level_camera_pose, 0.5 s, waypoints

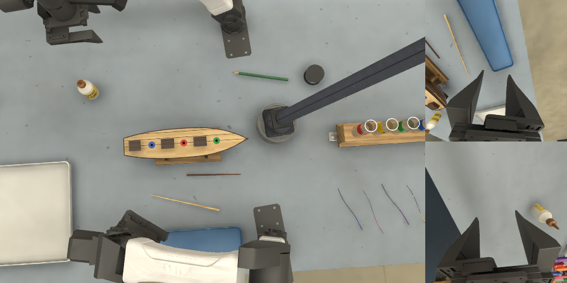R -282 883 402, 4 100 -2, 12 -3 -99, 75. L -127 895 -123, 0 100 1, -50 1 -87, 49. Camera 1002, -1 99 13, 100 1 0
R429721350504600498512497401075 L468724219500600501450501413049

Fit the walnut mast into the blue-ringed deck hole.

L482725231499600500410500457037
